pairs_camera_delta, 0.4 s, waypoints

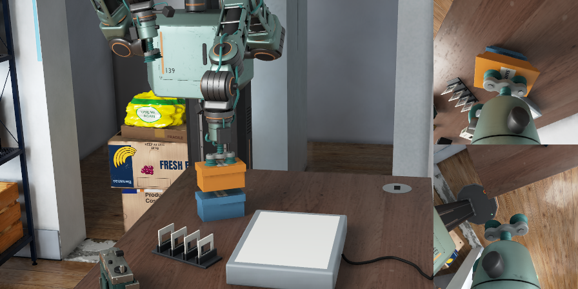R -172 -232 1972, 18 95 24, -33 29 -90, 40. L 10 46 1737, 3 96 27, 96 -11 26, 0. Camera 1386, -3 -96 -28

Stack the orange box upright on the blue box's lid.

R: position x=+0 y=+0 z=+0 | L: position x=-3 y=+15 z=+4 rotation rx=-0.2 ry=-0.2 rz=+0.1
